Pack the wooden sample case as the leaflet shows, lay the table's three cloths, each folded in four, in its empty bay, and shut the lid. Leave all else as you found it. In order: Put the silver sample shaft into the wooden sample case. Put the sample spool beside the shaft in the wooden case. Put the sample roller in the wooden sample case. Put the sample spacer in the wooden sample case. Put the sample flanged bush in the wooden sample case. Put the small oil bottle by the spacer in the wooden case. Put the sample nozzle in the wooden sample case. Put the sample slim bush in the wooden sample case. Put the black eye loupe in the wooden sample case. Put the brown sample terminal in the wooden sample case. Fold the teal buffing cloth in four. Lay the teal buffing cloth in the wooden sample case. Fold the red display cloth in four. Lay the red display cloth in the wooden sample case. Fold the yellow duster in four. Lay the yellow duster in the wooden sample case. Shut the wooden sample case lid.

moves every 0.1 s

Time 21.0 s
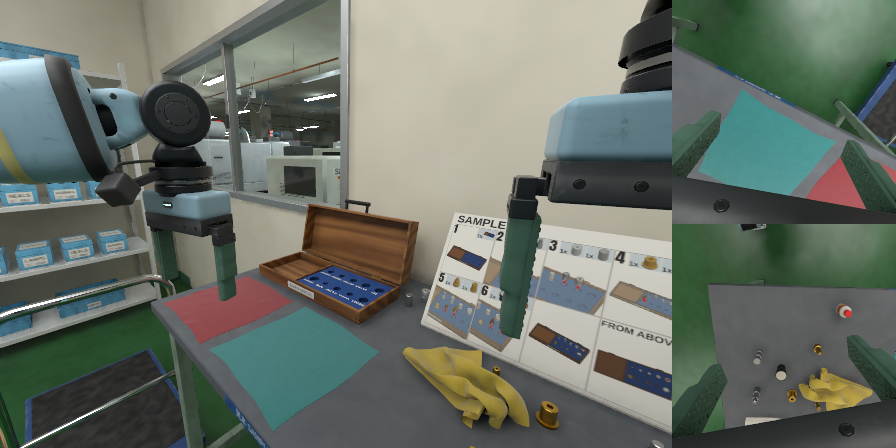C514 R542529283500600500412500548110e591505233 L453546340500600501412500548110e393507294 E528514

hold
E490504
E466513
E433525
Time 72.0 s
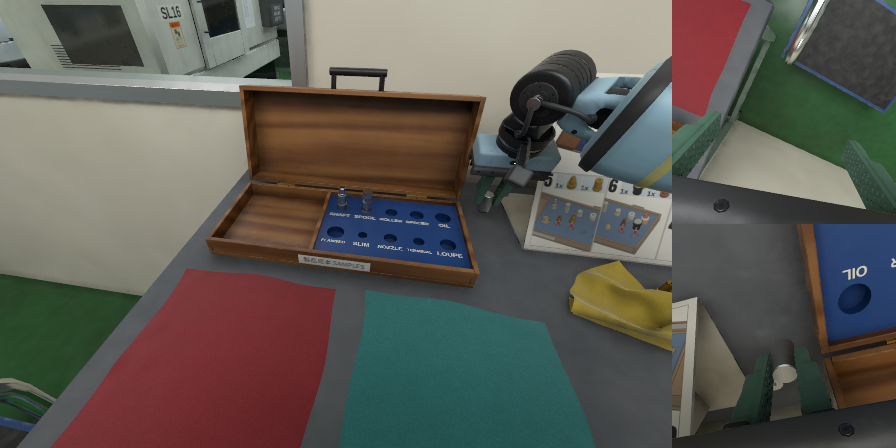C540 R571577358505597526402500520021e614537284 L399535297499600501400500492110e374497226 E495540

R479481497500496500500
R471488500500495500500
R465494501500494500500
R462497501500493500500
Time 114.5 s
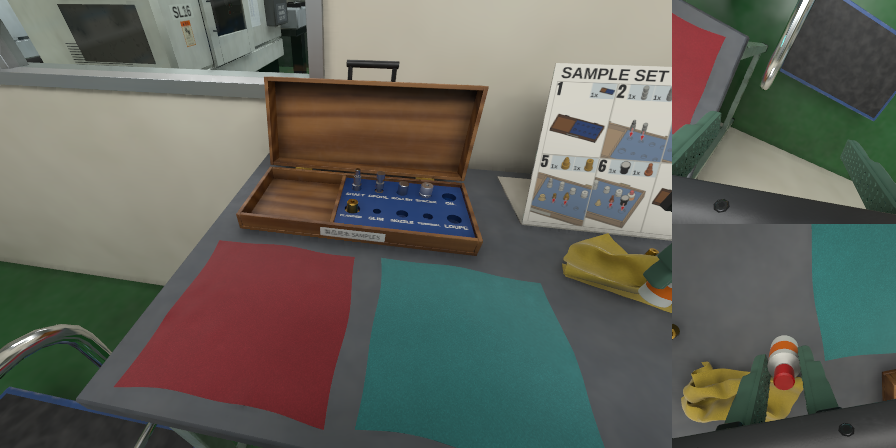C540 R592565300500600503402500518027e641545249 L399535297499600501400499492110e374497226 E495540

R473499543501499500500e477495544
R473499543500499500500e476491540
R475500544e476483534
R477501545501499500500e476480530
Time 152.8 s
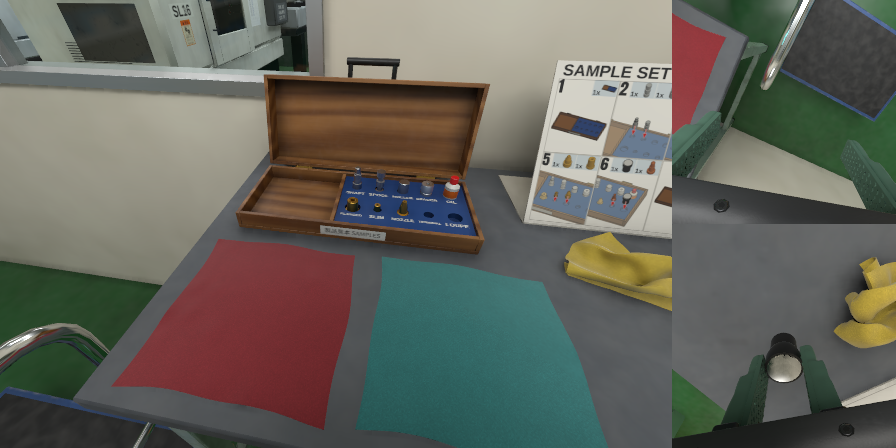C540 R660568298506599510415500552030e648544222 L399534297499600501400500492110e374496226 E495540

R480472509500498500500
R469483514500496499500
R461491518500495500500
R457496520500495500500e497494521
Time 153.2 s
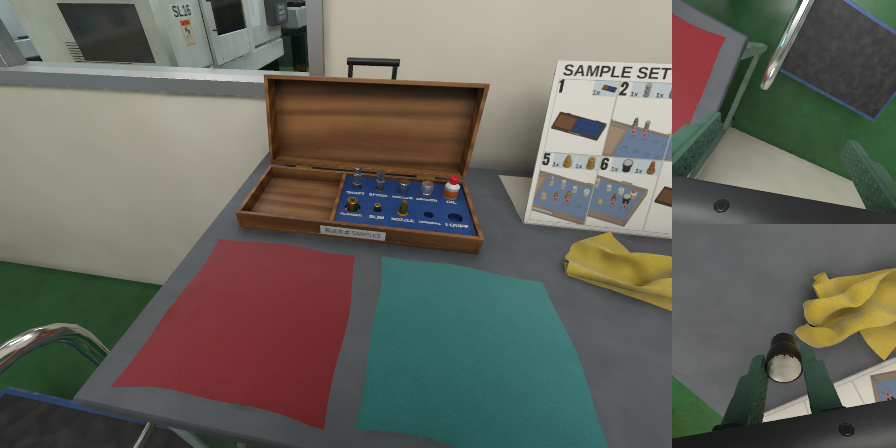C540 R646562304506599511412500547030e647542230 L399534297499600501400500492110e374496226 E495540

R455499521500495501500e496492522
R453499521500495501500e494491523 Le500497500
R454499521500495501500
R454498521500495500500
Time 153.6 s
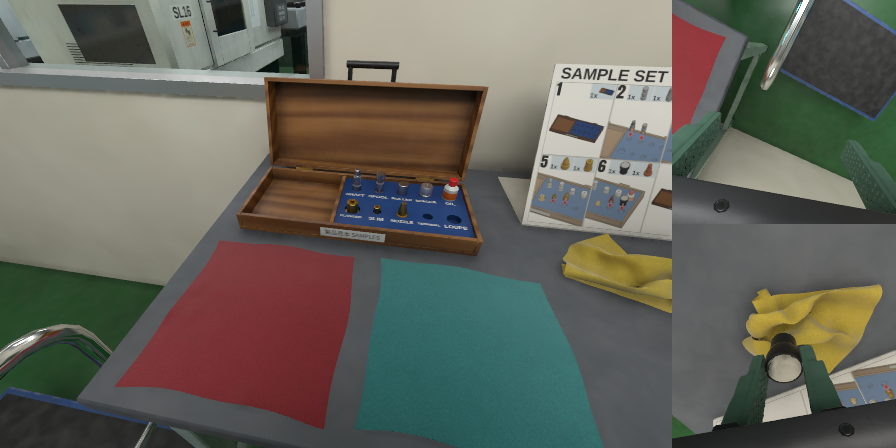C540 R627562314505599511408500540030e645540240 L399536297499600501400500492110e374497226 E495540

R454500521500494500500
R454499521500494500500
R455499522500495501500e485492530
R455499523500495501500e483490531
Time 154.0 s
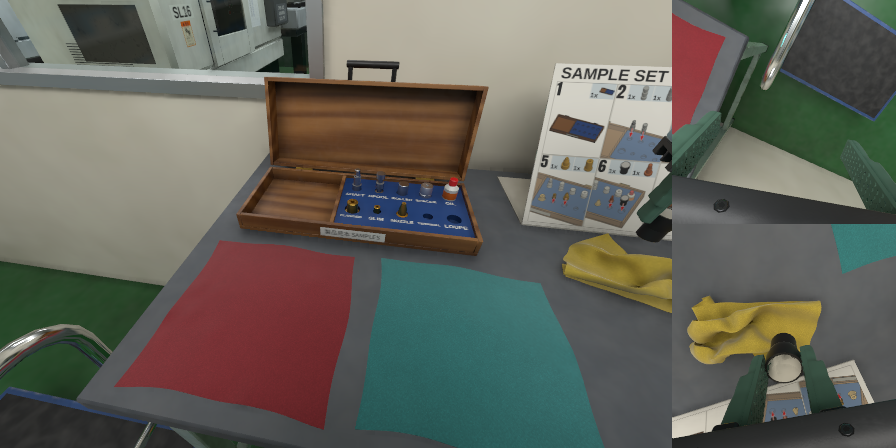C540 R610562322504599510406500534030e639537253 L399536297499600501400499492110e374497226 E495540

R455499523501495500500
R456500524501494500500
R457501525500494500500
R457501526500494501500
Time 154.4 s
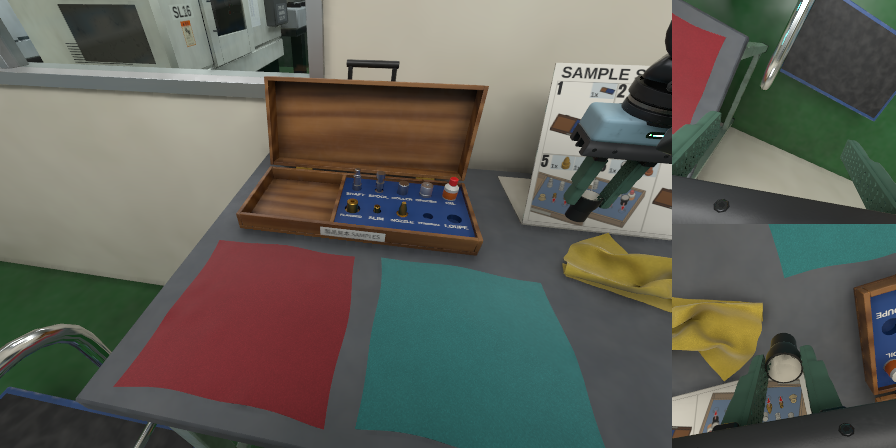C540 R588562334503599511403500525030e630534268 L399535297499600501400499492110e374496226 E495540

R457501526500494500500
R458501527501495500500
R458502527501495500500
R458503527500494500500
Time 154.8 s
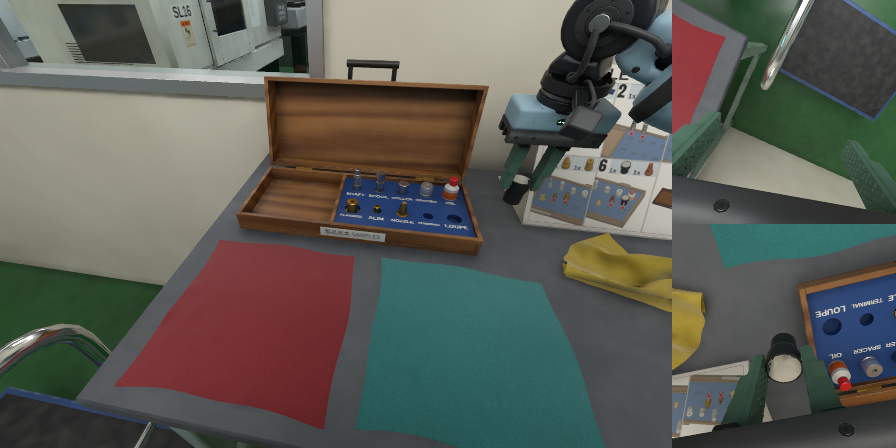C540 R570562345502599511401500517030e616533281 L399535297499600501400499492110e374496226 E495540

R461505526500494500500e465496523
R468513521501496500500e473499517
R478521515501497500500
R489528509
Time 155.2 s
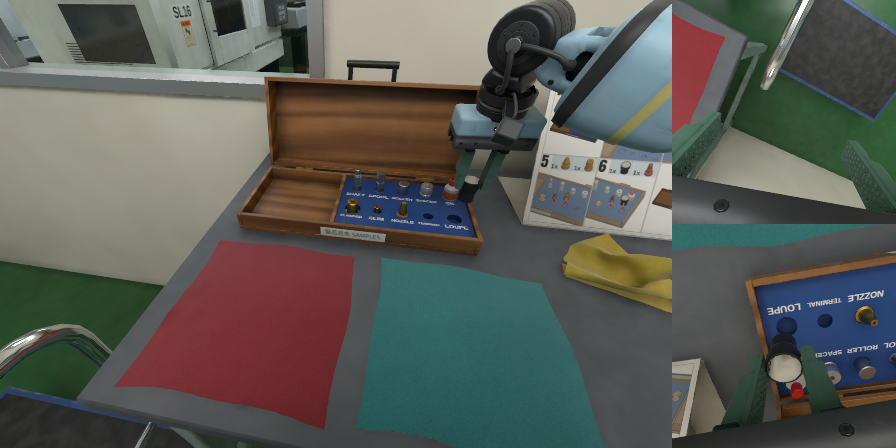C540 R559567353502599511401501511030e604533289 L399535297499600501400500492110e374497226 E495540

R496528505
R499523502
R499515501
R500507500
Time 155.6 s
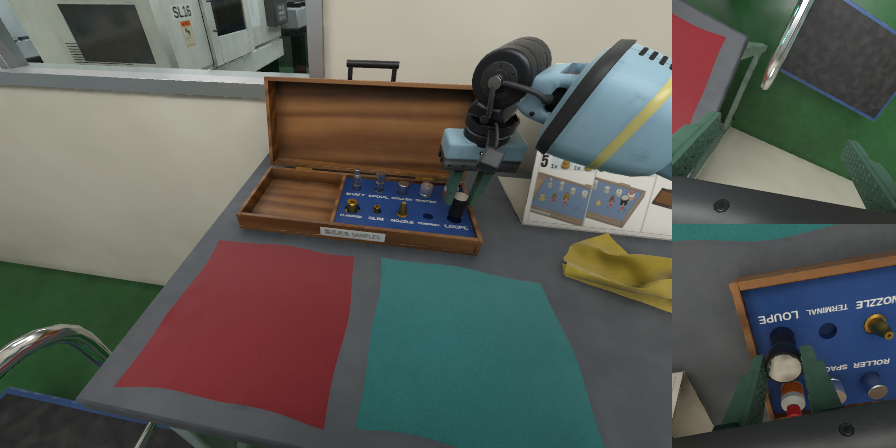C540 R558578355502599512401500511030e604537290 L399535297500600501400500492110e374497226 E495540

hold
R500500500
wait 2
R500502500
R500503499
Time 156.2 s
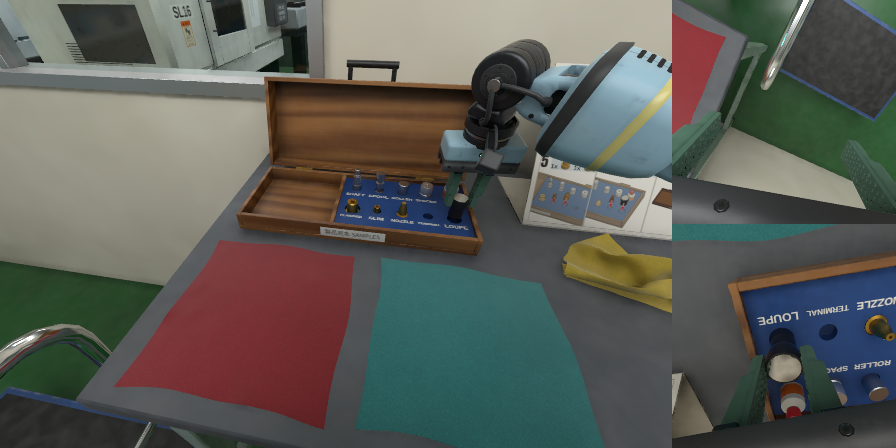C540 R558578355502599512401500511030e604538290 L399535297500600501400500492110e374497226 E495540

R501504499
R501504500
hold
hold
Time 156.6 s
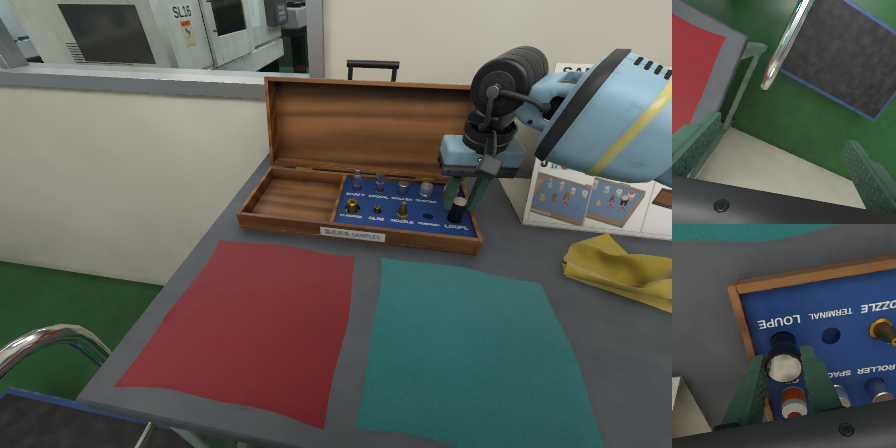C540 R558580355502599512401500511030e604539290 L399535297500600501400500492110e374497226 E495540

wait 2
R500501500
hold
R500502499
R500503499
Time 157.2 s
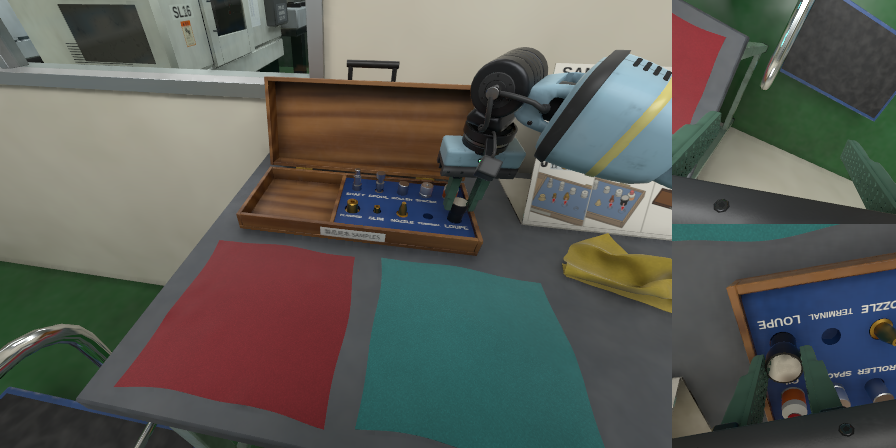C540 R558580355502599512401500511030e605539290 L399535297500600501400500492110e374497226 E495540

R501504500
R501504500
R500504500
R500504500
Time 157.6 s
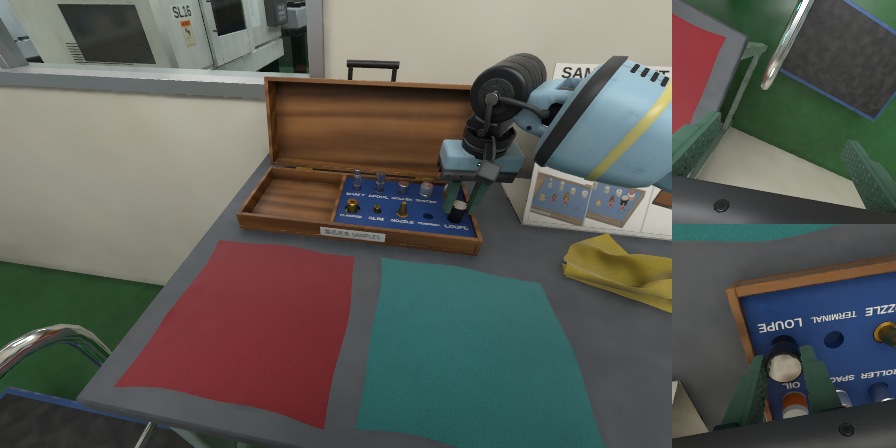C540 R558582355502599512401500511030e605540290 L399535297500600501400500492110e374497226 E495540

R500503500
R500502500
hold
hold
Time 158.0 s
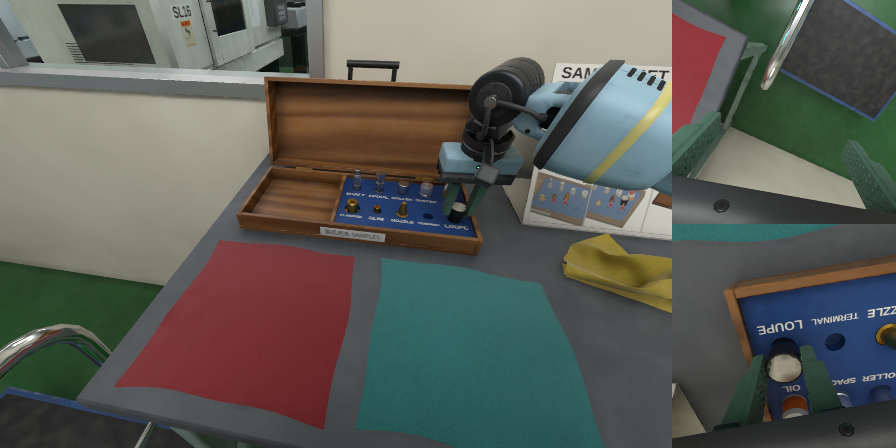C540 R558583355502599512401500511030e605540290 L399535297500600501400500492110e374497226 E495540

hold
R500500500500500500510
R500500500500500500508
hold
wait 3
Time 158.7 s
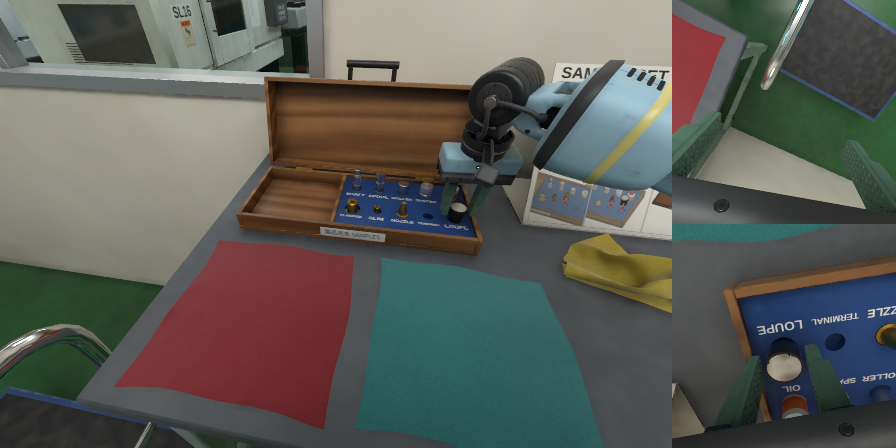C540 R558583355502599512401500511038e605540290 L399535297500600501400500492110e374497226 E495540

R500495500
R500488499
R499479499
R500473498
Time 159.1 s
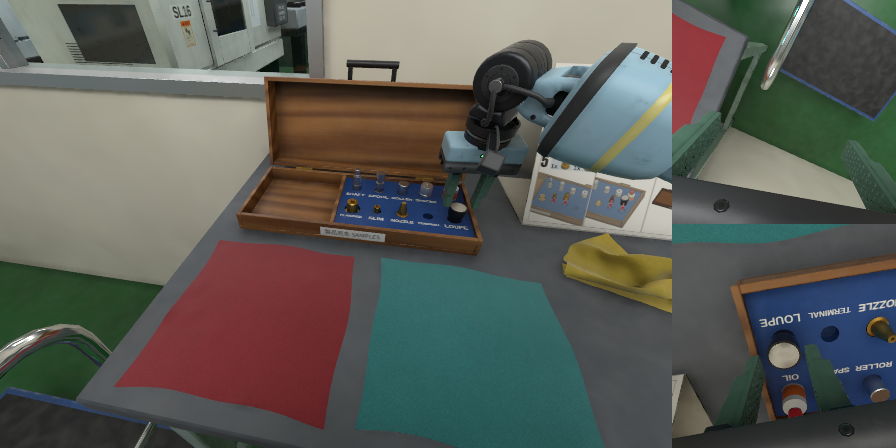C540 R558576354501599512401500511038e605538290 L399535297500600501400500492110e374497226 E495540

R504468495
R510469489501500500497
R519476480502500500497
R527484472503500500500
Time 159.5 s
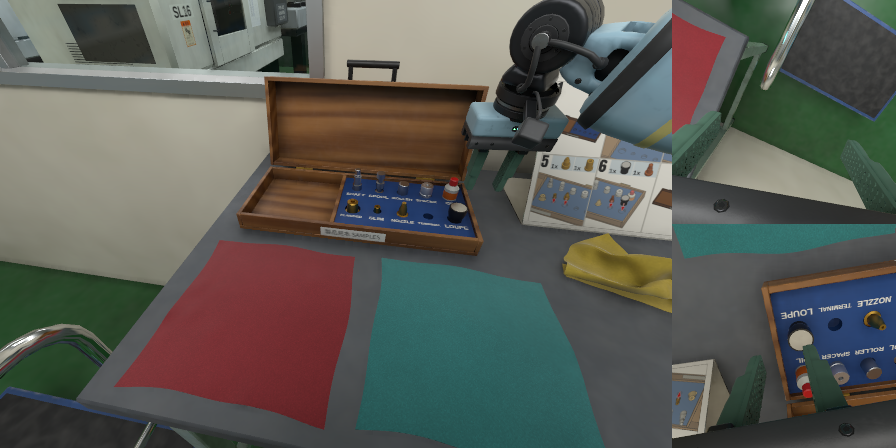C540 R564565348502599514401500511035e609533286 L399535297500600501400500492110e374497226 E495540

R532490468504500500500
R534492466504500500500
R535493465503500500500e537500464
R534494465503500500496
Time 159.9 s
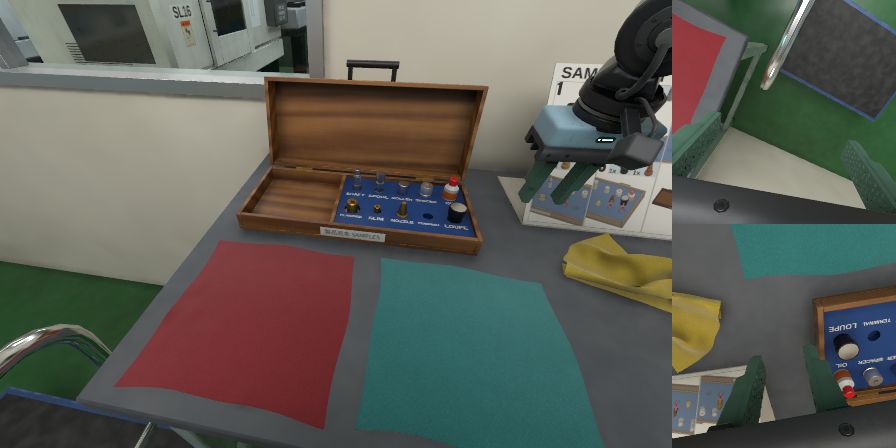C540 R578562333502598520401499511031e625534273 L399535297500600501400500492110e374497226 E495540

R533494465503500499500
R532494467503500499500
R528495472502500500500
R523496477502500500500
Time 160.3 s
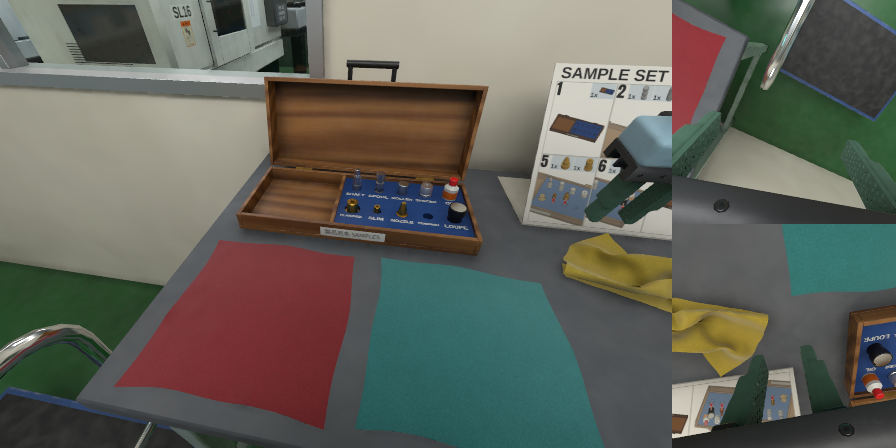C540 R589560321502597524401500511031e637536257 L399535297500600501400500492110e374497226 E495540

R516497483
R511498489501501500500
R505499495
hold
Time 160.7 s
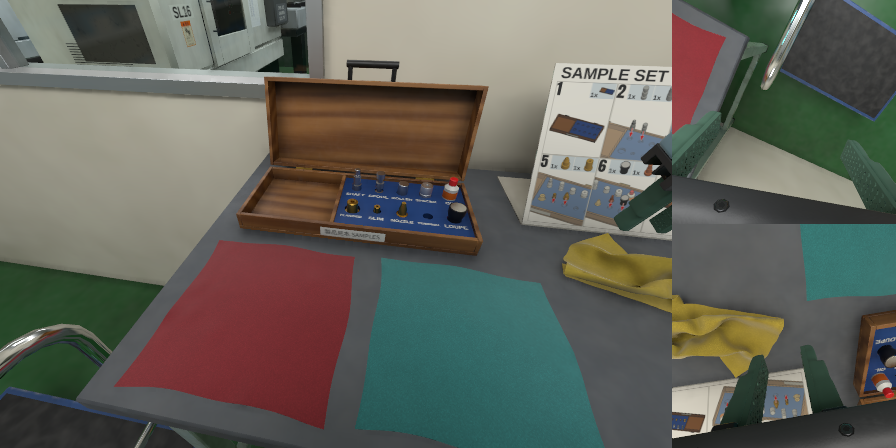C540 R594559315502597526401499511031e641537250 L399535297500600501400500492110e374497226 E495540

hold
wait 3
L500500501
L500500503501499500500
L499500504503499500500
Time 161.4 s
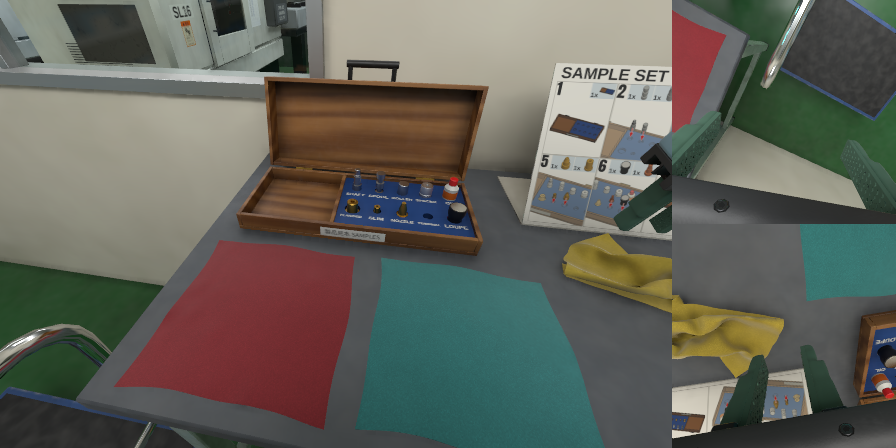C540 R594559315502597526401499511031e640537250 L399535298499600502400500491110e374496226 E495540

L499500506504498501500
L499500508504498501500
L499500510505498501500
L499500511506497501500
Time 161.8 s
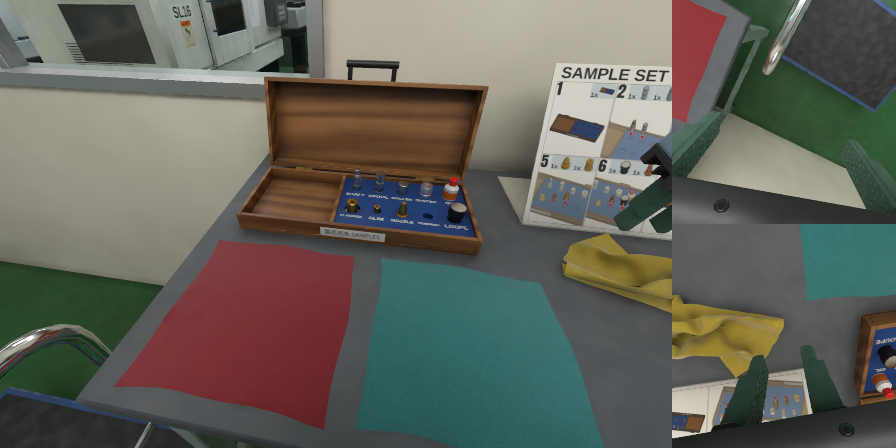C540 R594559315502597526401499511031e640537250 L399535301498600508401499489110e374496226 E495540

L498500513508496501500
L498499515509496501500
L498498516509496500500
L498497518510496501500
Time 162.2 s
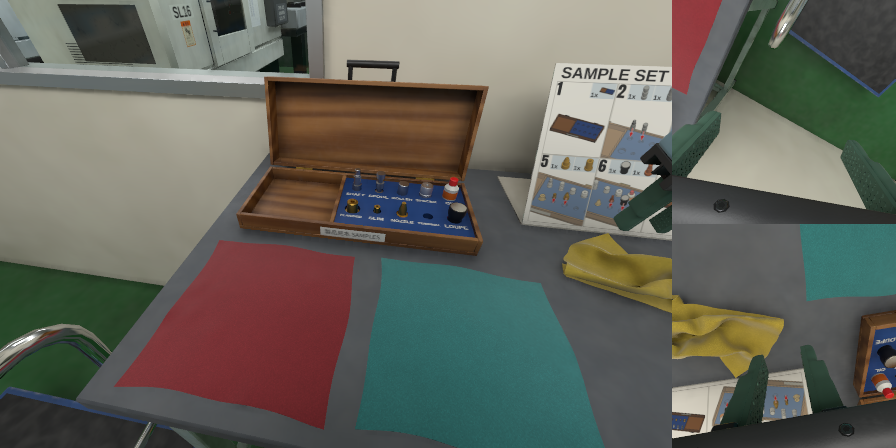C540 R594559315502597526401499511031e640537250 L398535308496598521402500482110e374497226 E495540

L498496519512496501500
L498495520513496501500
L497493522513496500500e501498497
L498491523514496500500e502497497
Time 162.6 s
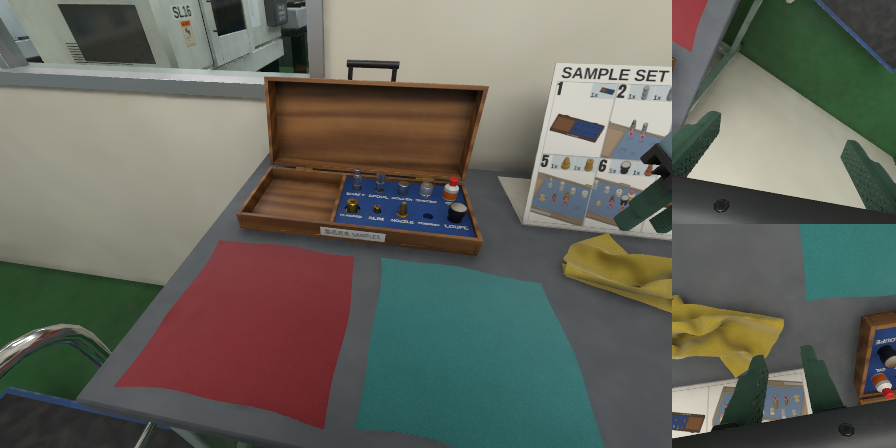C540 R594559315502597526401499511031e641537250 L397533316494593537403503477110e374496225 E495540

L499489524515497500500e501498497
L499488525516497500500e500499498
L499486525517497499500e500499497
L501483525518498499500e500499497
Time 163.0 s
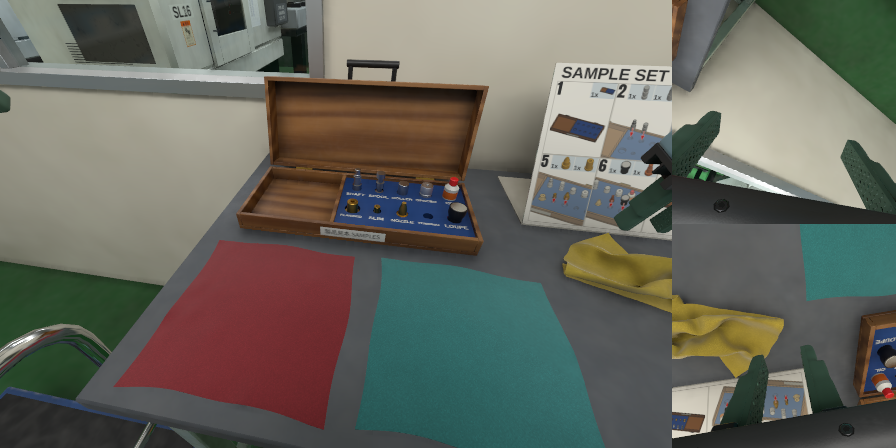C540 R594559315502597526401499511031e640537250 L397526328493580559404510474110e374495224 E495540

L502480524518499499500e500499497
L504479523519500498500e500499497
L506477522519501498500e499500497
L508475521520502498500e500499497
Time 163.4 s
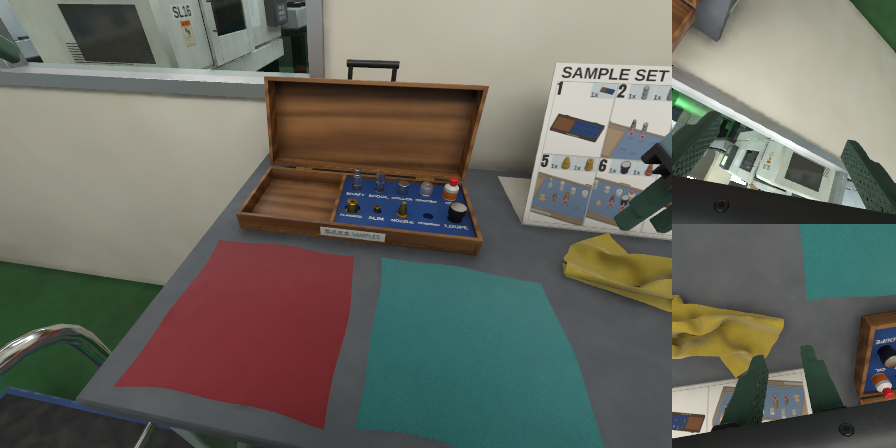C540 R594559315502597526401499511031e640537250 L399517338495561579404519479110e374495223 E495540

L511472519520504497500e500499497
L514471517520506496500e500499497
L516470514519507496500e500499497
L519470510519509496500e500499497
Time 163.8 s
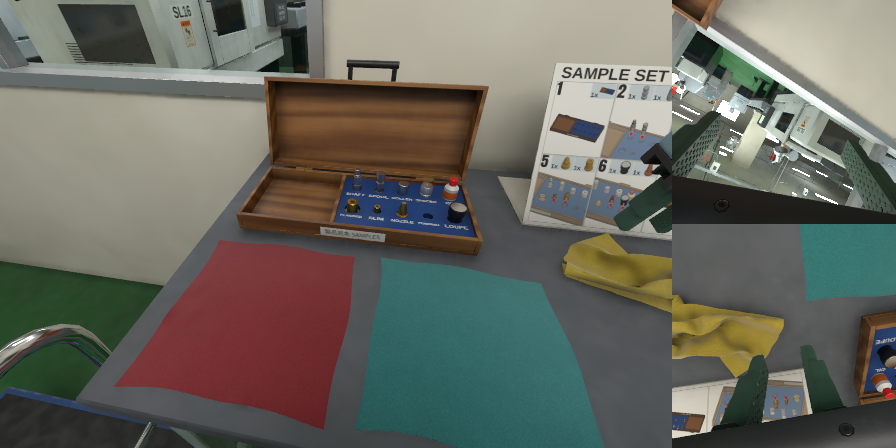C540 R594559315502597526401499511031e641537250 L406504345506536593404529495110e375494222 E495540

L523469506519511496500e500499496
L526470502518512496500e500499496
L530472498517514496500e500499497
L533474494515517496500e500499497
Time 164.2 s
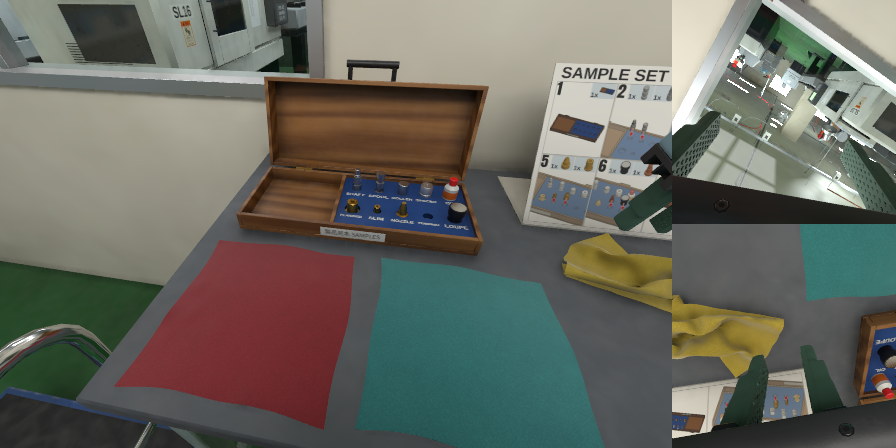C540 R594559315502597526401499511031e640537250 L416493345523514596407533517110e375494221 E495540

L534477489514519497500e500499497
L536479484513520497500
L527483479512518500500e498501493
L493485477512509505500e493506481
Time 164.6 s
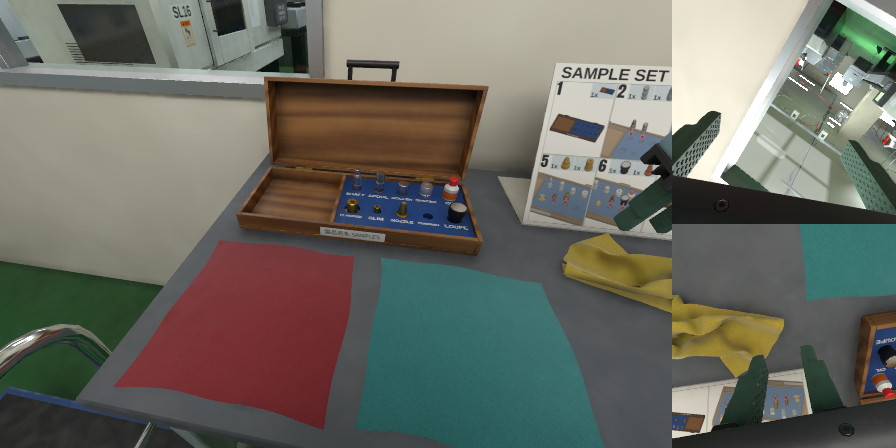C540 R594559315502597526401499511031e640537250 L430484338549495587417529548110e375493219 E495540

L462488476513500510500e487513471
L450492476514496512500
L452497476513495512500
L457502478512496512500e485524474
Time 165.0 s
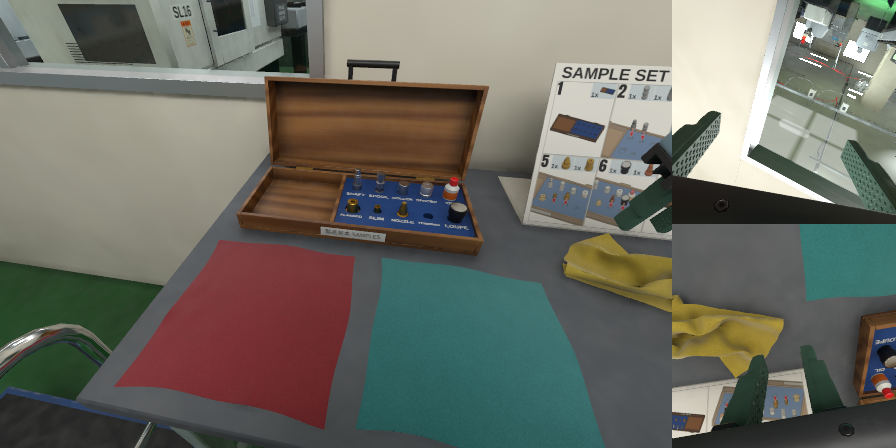C540 R594558315502597526401499511031e641537250 L412481328548486586413506549110e369500206 E495540

L462507479511497513500e485527478
L467513481509498513500e486529481
L473518483508499512500e487532484
L479522485508500512500e489531488
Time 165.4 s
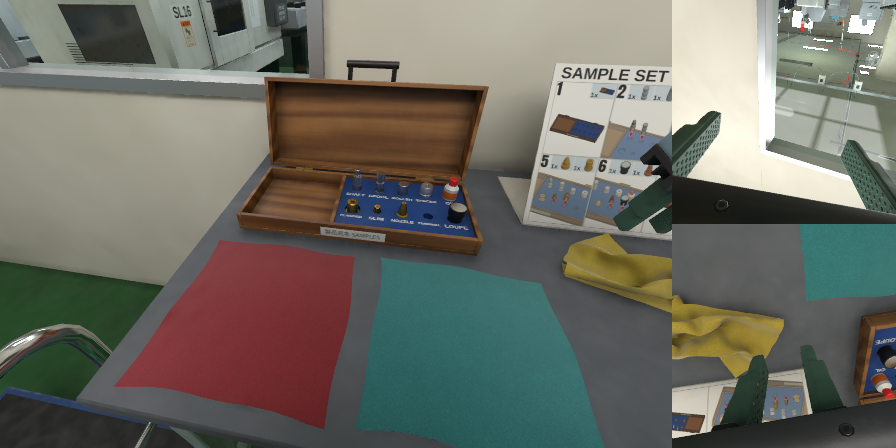C540 R594559315502597526401499511031e641537250 L396487318549482585413480546110e362513198 E495540

L486525489507501513500e490531492
L492526491507502514500e490532497
L501515489512502521500e492528498
L509499484521501531500
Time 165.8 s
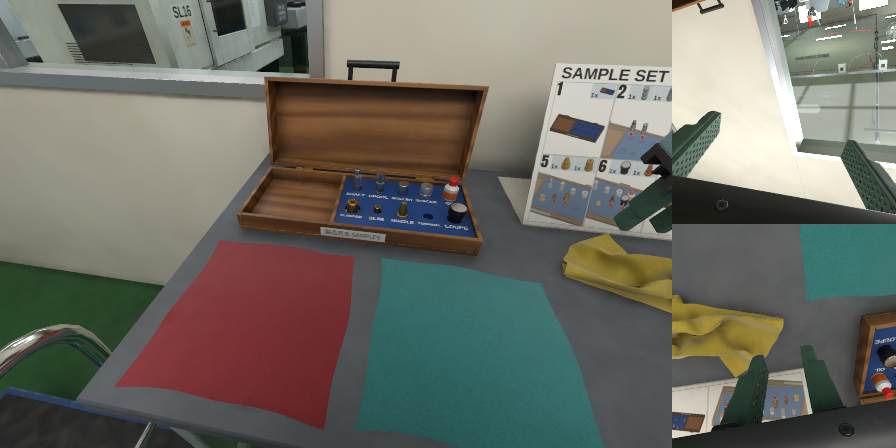C540 R594559315502597526401499511031e641537250 L394495313556482581424450541110e358526195 E495540

L513490481526500536500
L514489481528500537500e497516500
L514491482528500537500e497516503
L514492484529499536500e497515505
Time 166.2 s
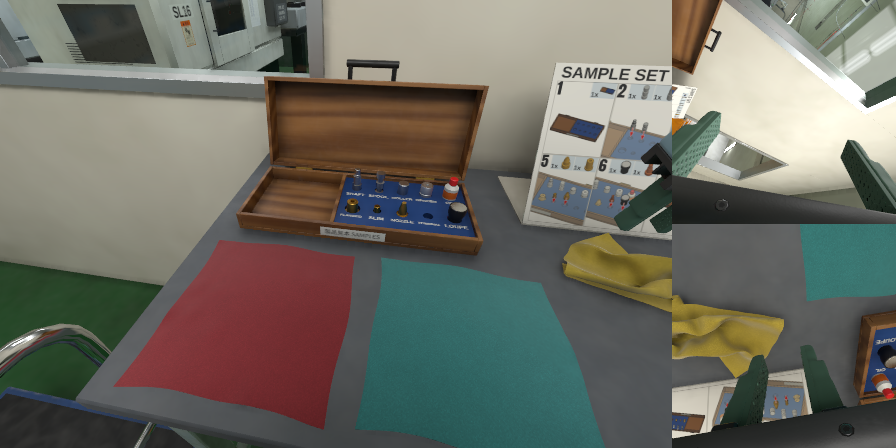C540 R594559315502597526401499511031e641537250 L400491305565483574466407509110e357533196 E495540

L515493485529499536500e497514507
L515494487529499536500e497513509
L514495489529498536500e498509509
L514495490529498536500e498507510
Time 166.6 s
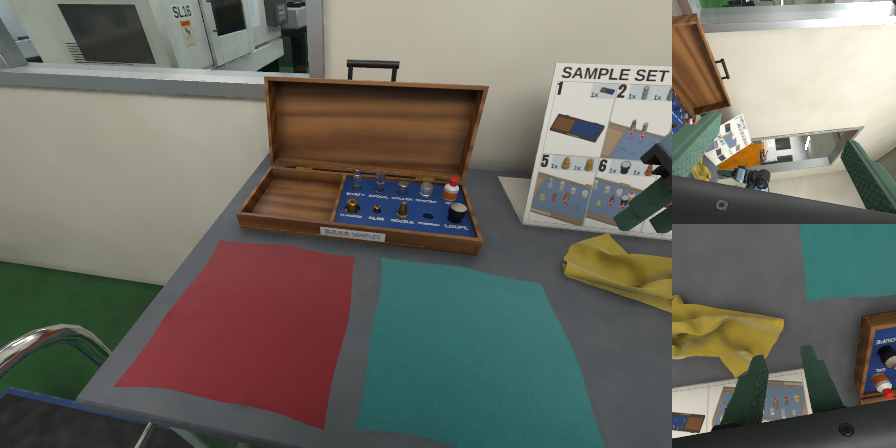C540 R594559315502597526401499511031e641537250 L405489300571488570512405471110e356538199 E495540

L514495491529499536500e499506511
L513496492529499535500e498504512
L511496494529498535500
L511494495529498534500
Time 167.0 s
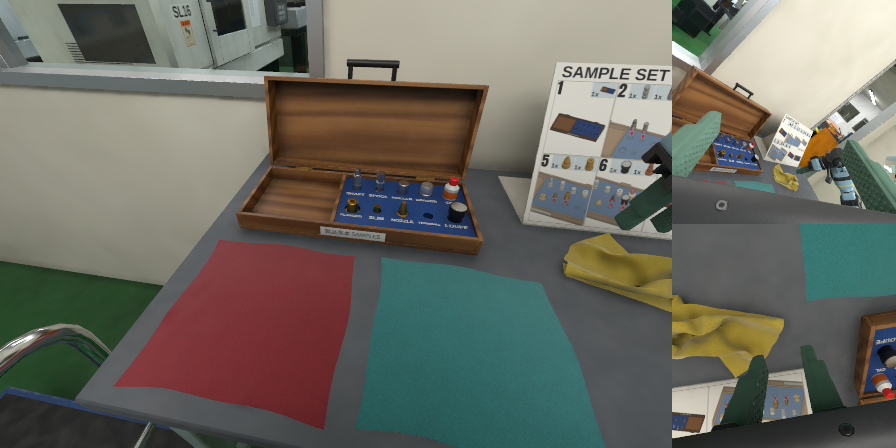C540 R594558315502597526401499511031e640537250 L411486297573497568559451435110e356540204 E495540

L513502511521499528500
L518514534510500519500
L524521549503500514500
L529522551502500513500
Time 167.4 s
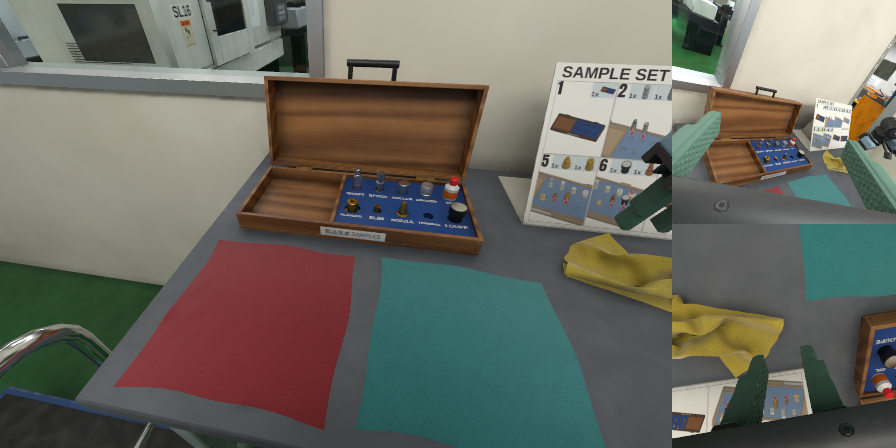C540 R594558315502597526401500511031e641537250 L419492311572508569569481430110e357544223 E495540

L533521547503501514500
L536521543503501515500
L538521540504500516500e511475526
Re499499500 L539520537505500517500e508455510
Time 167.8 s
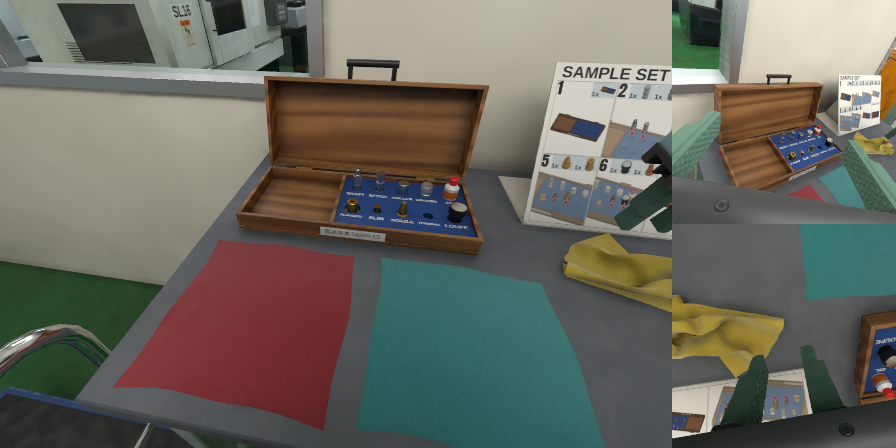C540 R594559315502597526401500511031e640537250 L434501329570520568570500428110e364543243 E495540

L540520535506500518500e513461517
L543523536506501520500e521472530
Re500498499 L541521532506501519500e523481531
L537515526507501518500e523484528
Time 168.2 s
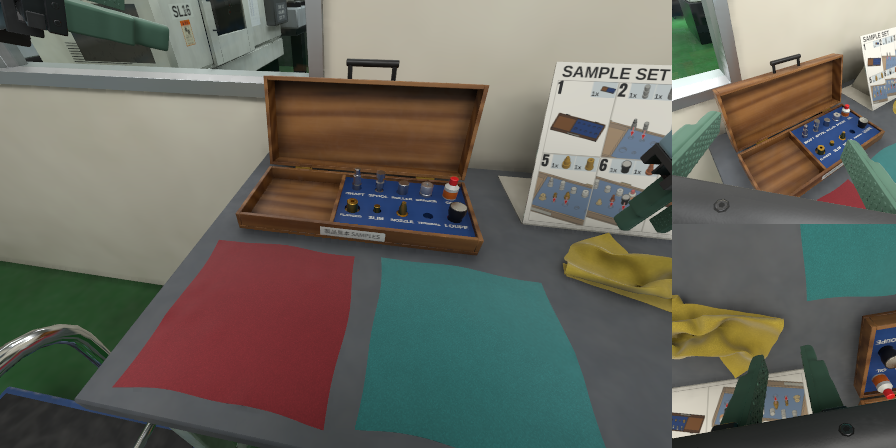C540 R594559315502597526401500511031e640537250 L452508343564533569565526428110e371529253 E495540

L536514521508501518500e524484526
L536514520508500518500e525484524
L535513518508501517500e525484521
L533511516508501517500e525483518
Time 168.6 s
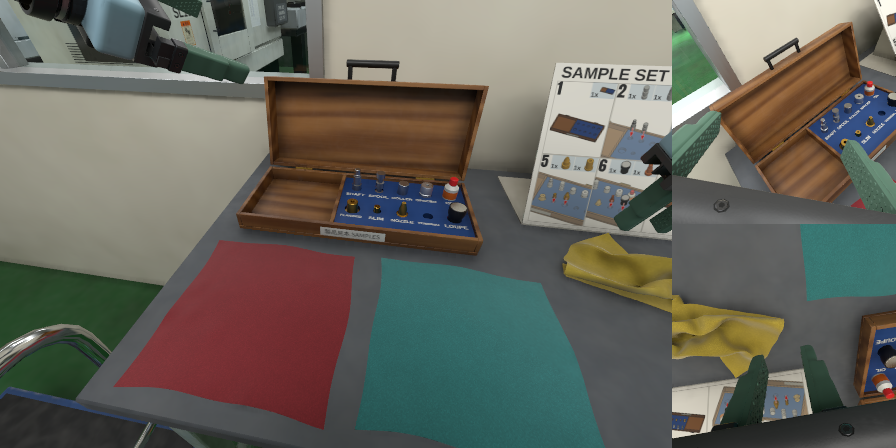C540 R594559315502597526401499511031e640537250 L468514351556540573553550432110e382523264 E495540

L530510514509501517500e525483516
L529508512509501516500e525485515
L528507511509501515500e524487513
L526507510509502515500e523488511
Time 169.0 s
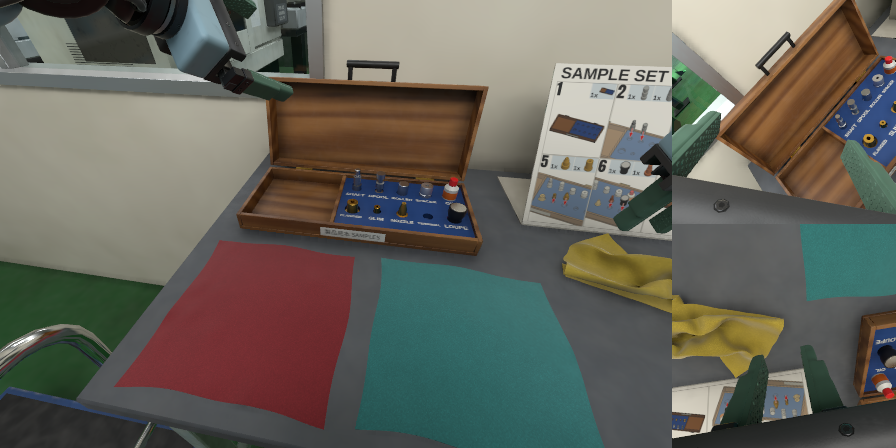C540 R594559315502597526401499511031e641537250 L480518356547542578537570439110e393516270 E495540

L524505509509502515500e523487509
L522504507509501514500e523487508
L521503506509501513500e521488506
L519503505508501512500e519490505
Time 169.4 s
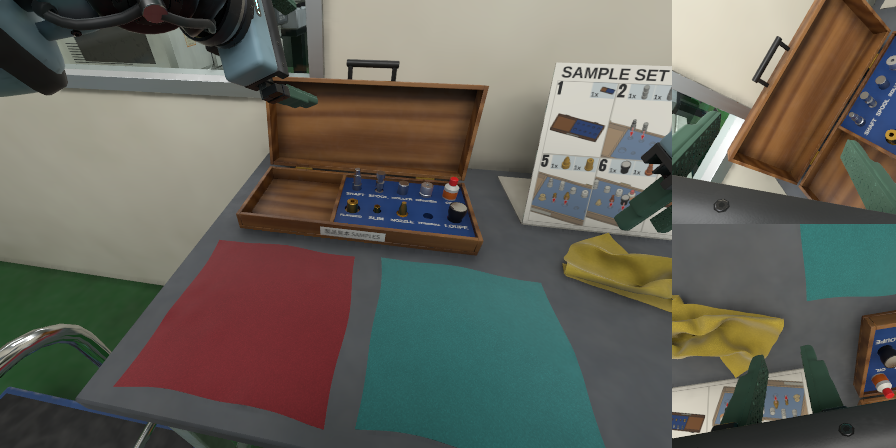C540 R594558315502597526401499511031e640537250 L489519359541541582522582448110e403511274 E495540

L517502505508502511500e517491504
L516502504507502510500e516491503
L514501503506501509500
L513500502506501509500
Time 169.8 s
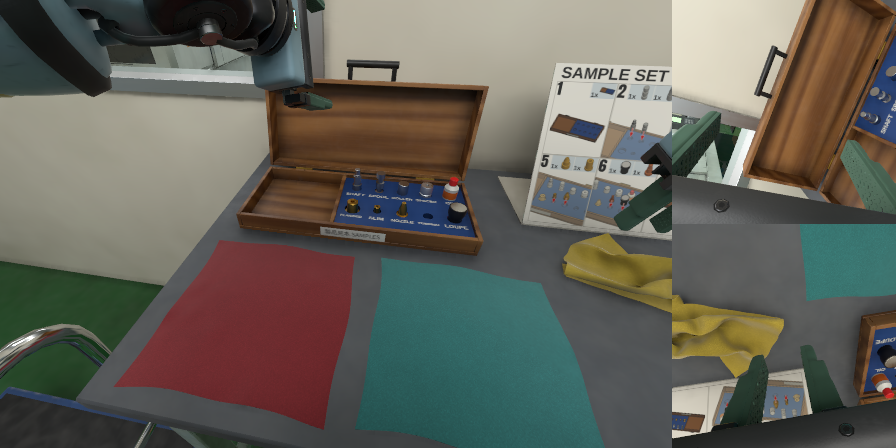C540 R594559315502597526401499511031e640537250 L496520361536538585506590457110e410507275 E495540

L511501502506501508500
L510500502505501506500e511494501
L509500502504501505500
L507500501503501505500
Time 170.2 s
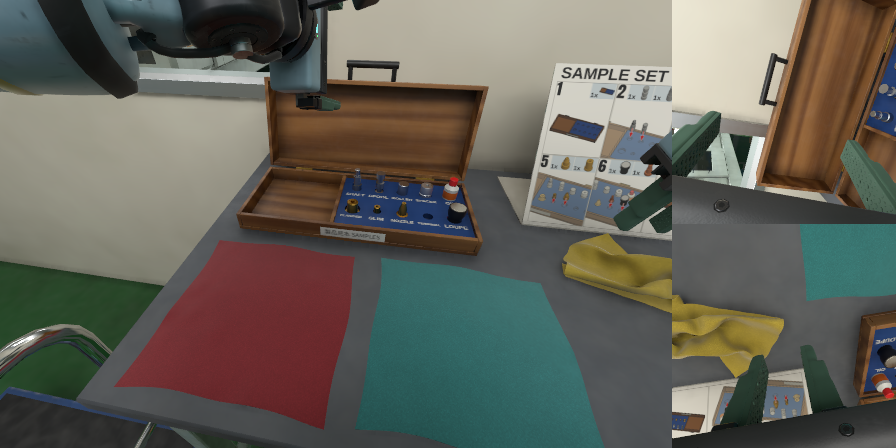C540 R594559315502597526401499511031e640537250 L500520362534535587497593464110e415505276 E495540

L505500500503500504500
L503499500502500502500
L502500500
hold
L500501500500500500500
